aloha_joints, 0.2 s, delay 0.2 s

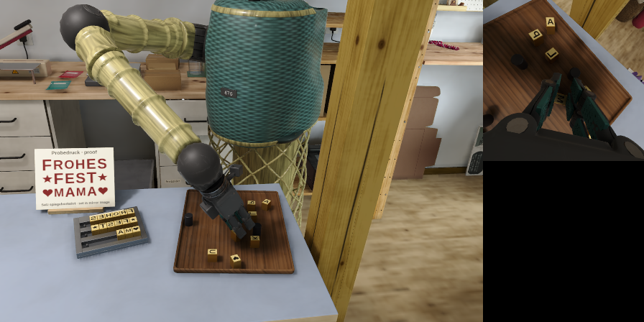R joints 104 1 62 87 -39 -62 88, 599 269 889, -46 21 -86, 42 91 -1, 21. Torso joints 631. Base. Camera 1269 606 1460, -79 -40 -47, -48 88 4
[1.814, 0.019, 1.086, 1.510, -0.678, -1.081, 1.528, 0.19, 0.631, 0.000, 0.000, 0.000]

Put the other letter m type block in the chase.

[1.832, 0.016, 1.135, 1.455, -0.688, -1.278, 1.324, 0.00, 0.631, 0.000, 0.000, 0.000]
